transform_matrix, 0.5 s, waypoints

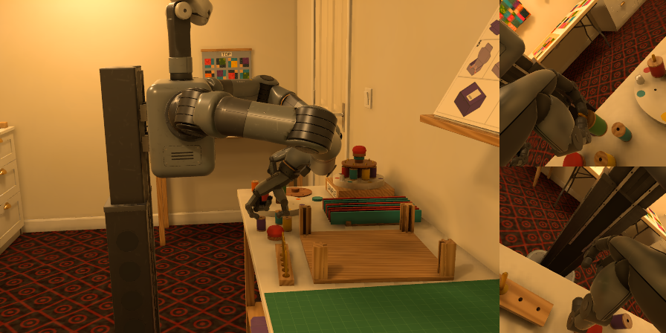R 275 -65 91, -1 -1 -100, -99 14 1, 30, tips 17 15 108, 27 78 109, 6 44 75, -13 40 66. L 346 123 145, -10 2 -99, 95 -29 -10, 0, tips 17 -36 107, 24 -53 109, 6 -45 63, -14 -43 56. Base. Camera 72 -1464 560, 11 97 -22, 99 -12 -2
right matrix: -0.140 -0.990 -0.008 0.275 -0.990 0.140 -0.008 -0.065 0.009 0.006 -1.000 0.091; gripper: 0.030; thumb: 0.017 0.015 0.108; index: 0.027 0.078 0.109; middle: 0.006 0.044 0.075; ring: -0.013 0.040 0.066
left matrix: 0.291 0.952 -0.099 0.346 0.957 -0.290 0.023 0.123 -0.006 -0.102 -0.995 0.145; gripper: 0.000; thumb: 0.017 -0.036 0.107; index: 0.024 -0.053 0.109; middle: 0.006 -0.045 0.063; ring: -0.014 -0.043 0.056
base: 0.000 0.000 0.000

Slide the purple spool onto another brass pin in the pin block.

right matrix: -0.178 -0.984 -0.003 0.278 -0.984 0.178 -0.003 0.084 0.003 0.003 -1.000 0.055; gripper: 0.029; thumb: 0.017 0.014 0.109; ring: -0.013 0.040 0.067
left matrix: 0.655 0.751 -0.087 0.372 0.756 -0.651 0.071 0.289 -0.003 -0.112 -0.994 0.186; thumb: 0.018 -0.041 0.105; index: 0.023 -0.048 0.106; ring: -0.013 -0.043 0.056
